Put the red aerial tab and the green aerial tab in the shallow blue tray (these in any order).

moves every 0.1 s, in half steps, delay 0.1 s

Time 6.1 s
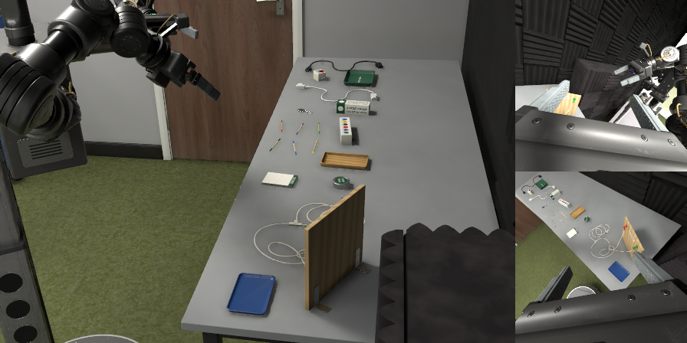C528 R463616566550573546568500426110e401581480 L445605631559507419421484441110e412636736

hold
R500496500 L500494500
R500484500e500484500 L500484500e500484500
R500468500e500466500 L500468500e500468500
R498452501e498454501 L498454501e500454500
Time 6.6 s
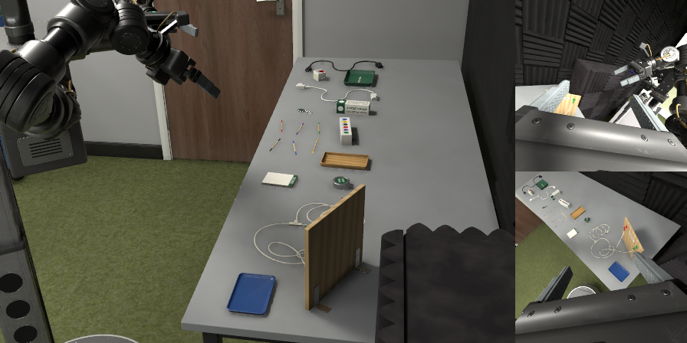C528 R463614566550573546568500426110e401580480 L445603631559507419421484441110e412635736

R498446501e496452502 L498448501e501446502
R498452501e498456501 L498452501e500452500
R500456500e500458500 L500456500e500456500
R500458500e500458500 L500458500e500458500
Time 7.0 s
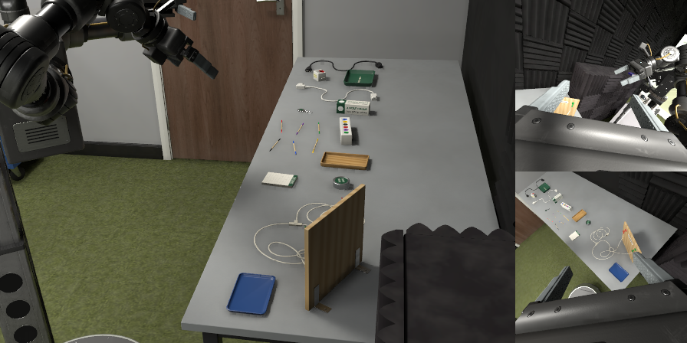C528 R463603566550573546568500426110e401570480 L445592631559507419421484441110e412624736

R500458500e500458500 L500458500e500458500
R500460500e500460500 L500460500e500462500
R500460500e500460500 L500460500e500462500
R500466500e504464498 L498466501e498468501
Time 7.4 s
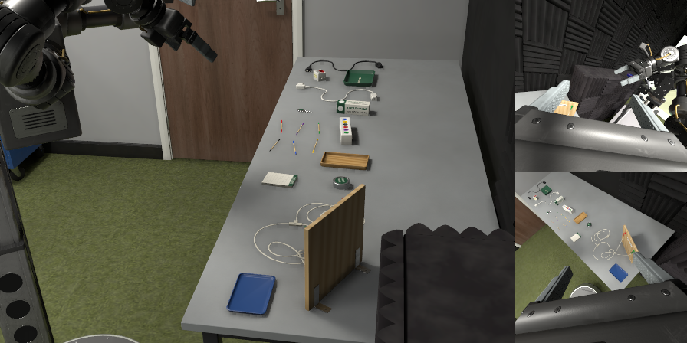C528 R463594566550573546568500426110e401561480 L445583631559507419421484441110e412615736

R498482501e507476496 L498482501e497484499
Re504492498
hold
hold
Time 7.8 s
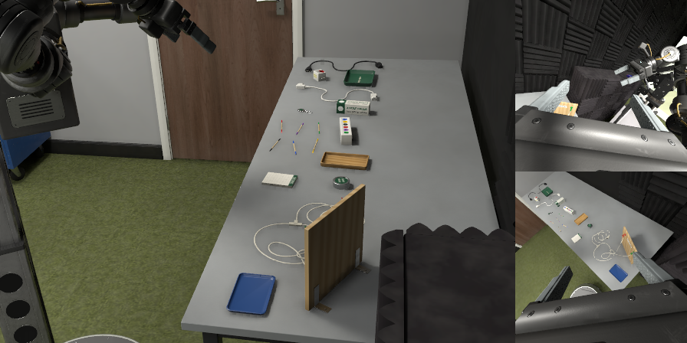C528 R463591566550573546568500426110e402556479 L445580631559507419421484441110e412611736

hold
R502502499502500499460
R514516488507502501460
R528532476514504502460
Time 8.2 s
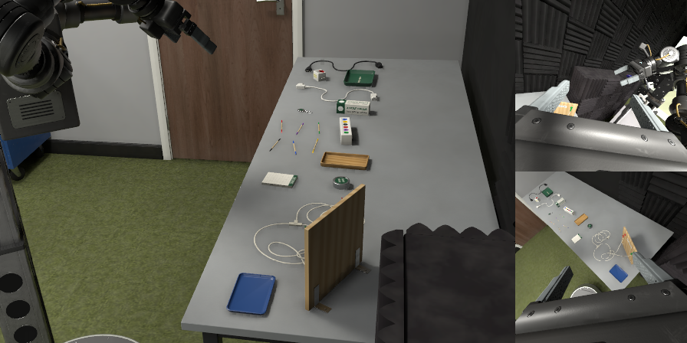C528 R464592566551572547568500426102e402557479 L445580631559507419421484441110e412611736

R531536477514504502460 L504500498
R527534482512504501460
R522530486507504501467
R518528491507504501500e535568498
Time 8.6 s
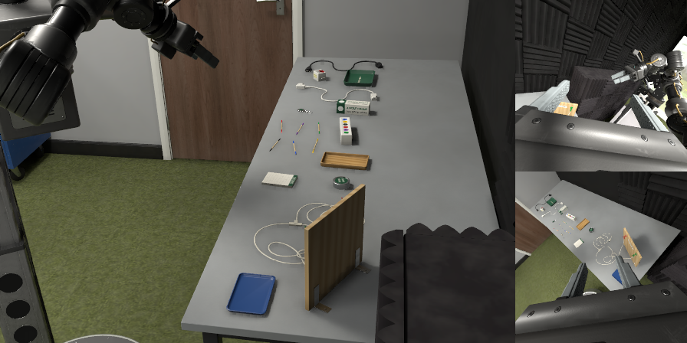C528 R470599561551568552566509425044e409575475 L446580630559507419421484441110e412611736

R517526493507506501500e516550496
R522536491507508501500e484524490
R537562485510514502500e454500486
R547586482513520502500e459498490
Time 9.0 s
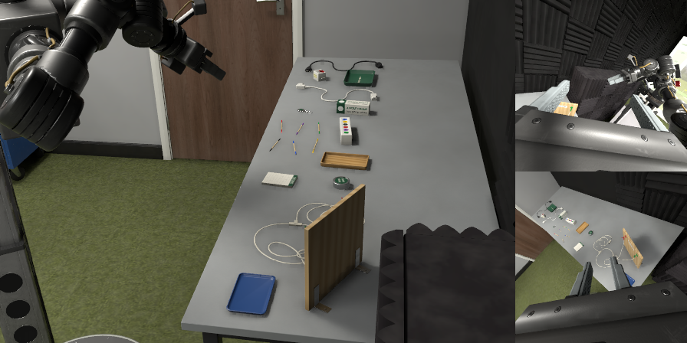C528 R475606560553566554562513423033e413585473 L445580631559507419421484441110e412611736

R547598487511526503500e487504496
R547602496506532503500
R546604505503534505500
R544602511498536505500
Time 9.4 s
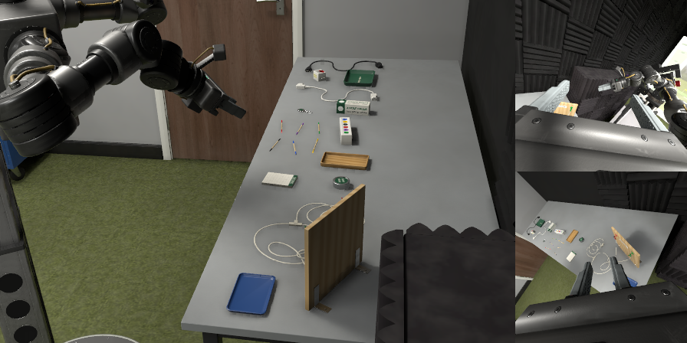C528 R485627558561564547545520413033e410587472 L445580631559507420421484441110e412611736

R540604513493538504500
R535600516492540502500
R532596517492540502500e625594579
R527584517492536502500e615566591
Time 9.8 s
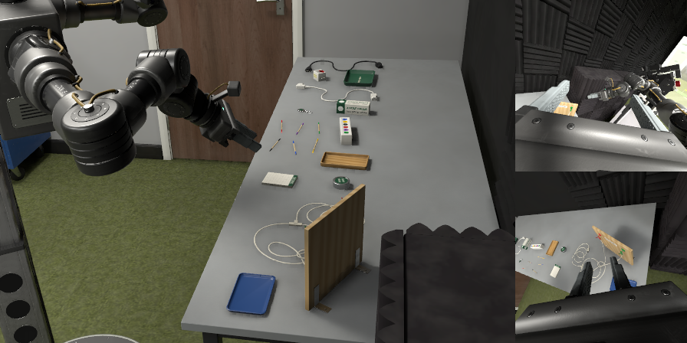C528 R493649561569567526519518404033e431601480 L445580631559507420421484441110e412611736

R522558516491528500500e595514579
R515540512493520499500e573474561
R511534508495516498500e559456557
R506536503496516500500e556454561
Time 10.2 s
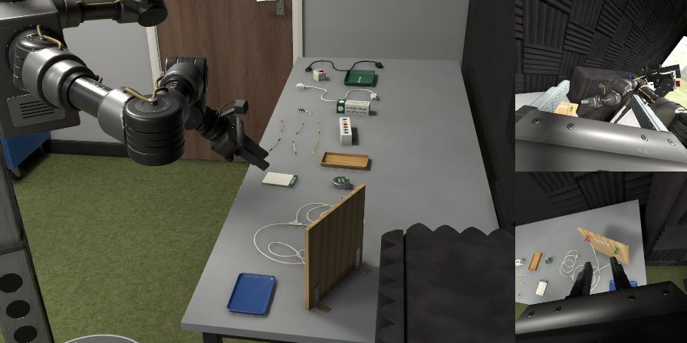C528 R498661564572568510501514401033e450606496 L445580631559507420421484441110e412611736

R509538504494518501500e568446582
R513546507492520502500e575438610
R518552509491522500500e577438636
R520556508491526500500e572454654
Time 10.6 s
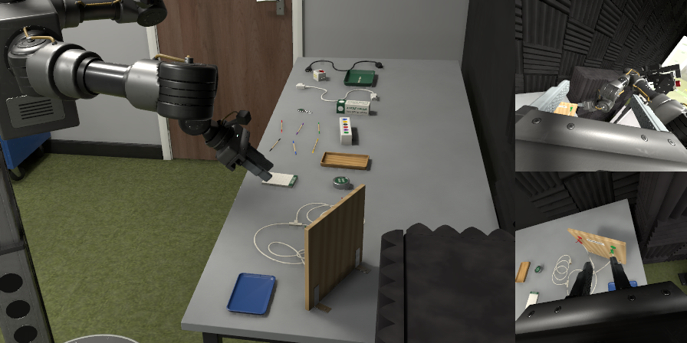C528 R500670565573568498488510401033e464595512 L445580630559507420421484441110e412611736

R523564509491532500500e562478675
R523574506488538499500e547506676
R526578502488538499500e529532656
R528580501490538498500e516548629
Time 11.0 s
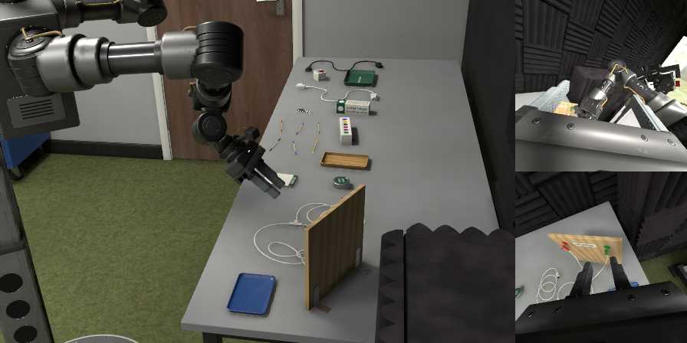C528 R506683567571566476465503406033e476590546 L445580631559507419421484441110e412611736

R530584498492538497500e506566594
R530580493495536498500e499570564
R527566491497530499500e497562533
R519552488500522500500e496554509
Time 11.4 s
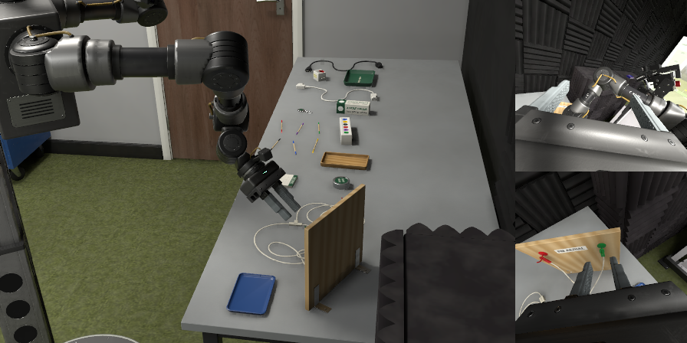C528 R513699566563563455442500419033e478602567 L445580631559507420421484441110e412611736

R507526492500512500500e498530496
hold
hold
R498500501
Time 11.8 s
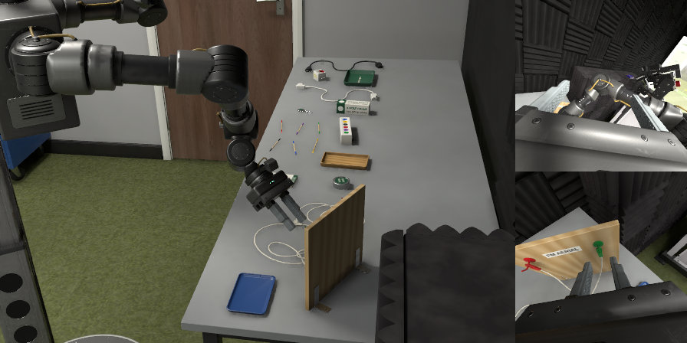C528 R515704565560563450436500423033e477609569 L445580631559507419421484441110e412611736

R504506498
R519518488
R528528476e499522471
R531532473e497532459
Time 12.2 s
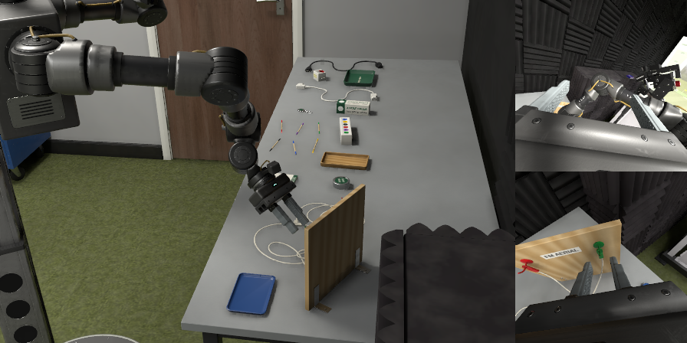C528 R518706563560563450436500423033e477610568 L445580631559507419421484441110e412611736

R528528476e496530462
R519520484e496522475
R509510491e497514481
hold
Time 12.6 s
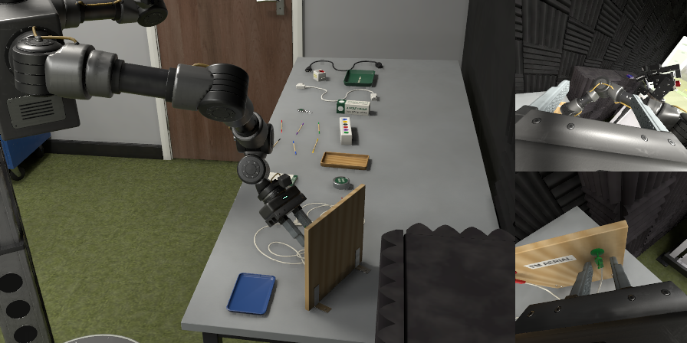C528 R523712558560563450436500423033e476616561 L445580631559507419421484441110e412611736

hold
hold
R500500500500498500467
hold
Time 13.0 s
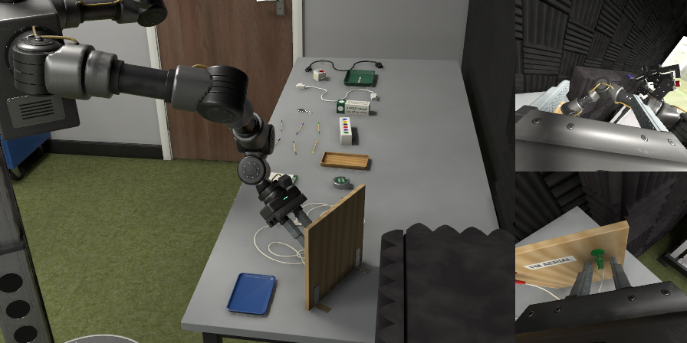C528 R523712558560563450436500423033e476617560 L445580631559507419421484441110e412611736

R500500500500500500500
hold
hold
hold
R496500502502500504500
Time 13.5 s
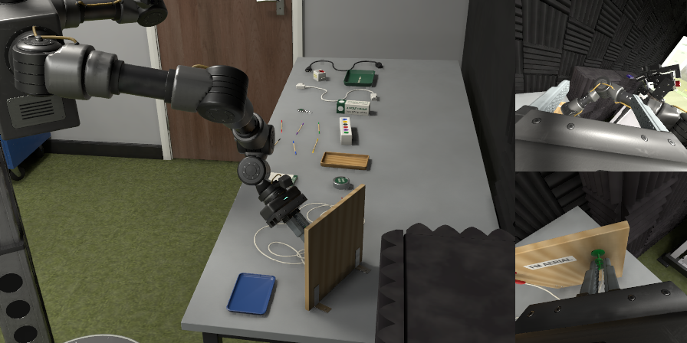C528 R523712558560563450436500423011e476617560 L445580631559507419421484441110e412611736

R491500505512500514500e500486462
R487498509519500524500e499478437
R486496512524500528500e496476428
R487494514526500529500e493480429
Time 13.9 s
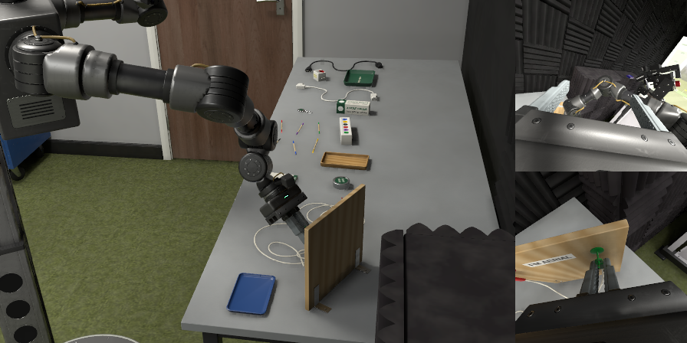C528 R521712560554571455436500423011e476615553 L445580631559507419421484441110e412611736

R486492512527500531500e491478435
R488490511524500528500
R489486510515500517500
R489486508
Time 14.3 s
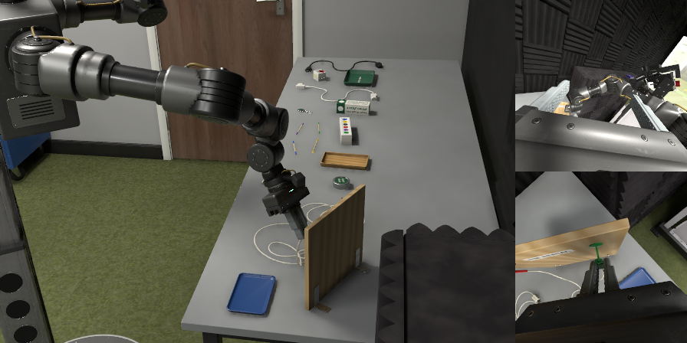C528 R518710562537588469436500423011e475610540 L445580631559507419421484441110e412611736

R487486509501500502500
R482488514497500499500
R472494524495500494500
R469498527493500490500e509500538
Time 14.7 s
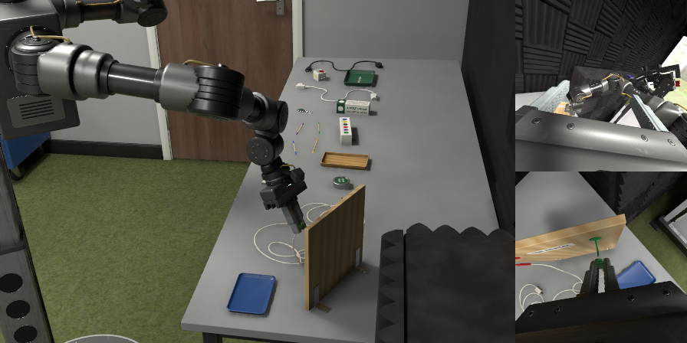C528 R515708564534590472436500423011e475608539 L445580631559507419421484441110e412611736

R481500519494500492500e508498532
hold
hold
hold
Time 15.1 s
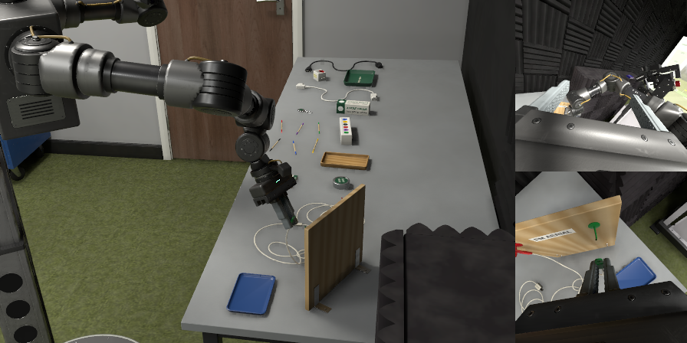C528 R511707568539586468436500423011e476608545 L445580631559507419421484441110e412611736

R499500498
R497500499
R483506502
R461516502500498500500
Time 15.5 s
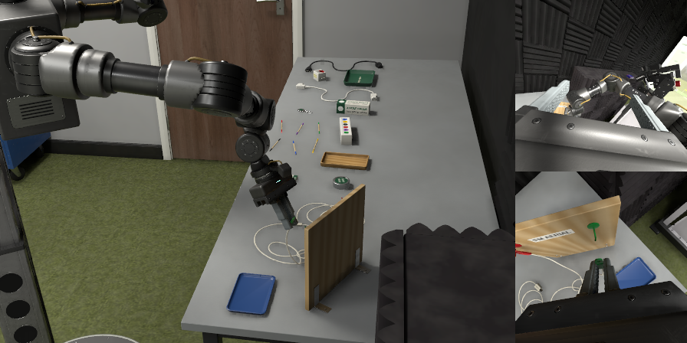C528 R511708568539587468436501423011e476608545 L445580631559507419421484441110e412611736

R439528500500496500500
R424542492498494501500
R422554489498494501500
R425562485500496500500e492546502
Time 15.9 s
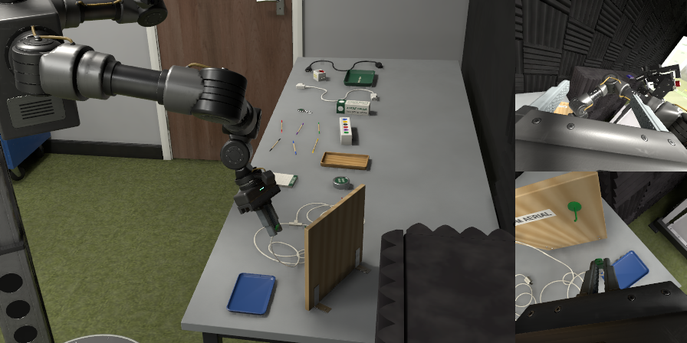C528 R500713568540586469438500421011e475613544 L445580631559507419421484441110e412611736

R432570481500496500500e490550498
R440576480500494500500e486556494
R453582479501494502500e475566479
R465586476501494502500e469568471
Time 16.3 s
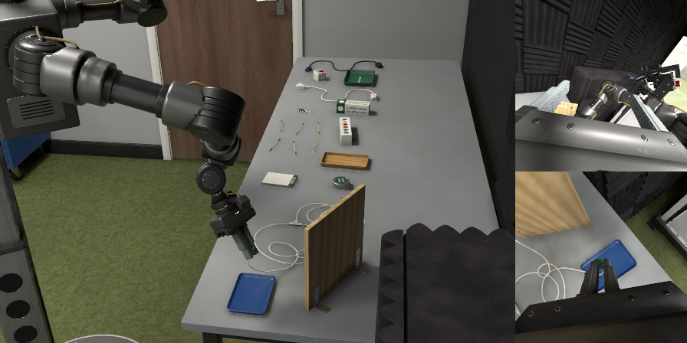C528 R485728564541586470441500419011e473624544 L445580631559507419421484441110e412611736

R479580477e468562469
R493568481e471552475
R501552488
R505536493
